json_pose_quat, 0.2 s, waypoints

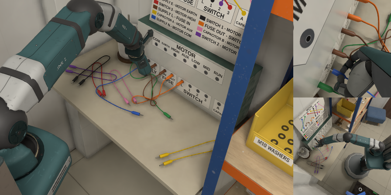R 774 -85 867, 70 37 -61, -36 -57 -74, 0, tips 17 35 106, 18 56 109, 7 45 62. Base. Camera -258 -393 1717, 69 19 -70, 27 -96 1
{"arm": {"position": [0.774, -0.085, 0.867], "rotation": [0.331, -0.837, 0.327, -0.289], "gripper": 0.000, "thumb": [0.017, 0.035, 0.106], "index": [0.018, 0.056, 0.109], "middle": [0.007, 0.045, 0.062]}, "base": [0.000, 0.000, 0.000]}

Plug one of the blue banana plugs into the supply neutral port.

{"arm": {"position": [0.776, -0.087, 0.869], "rotation": [0.332, -0.836, 0.326, -0.289], "thumb": [0.019, 0.050, 0.098], "index": [0.021, 0.041, 0.099], "middle": [0.007, 0.045, 0.063]}}
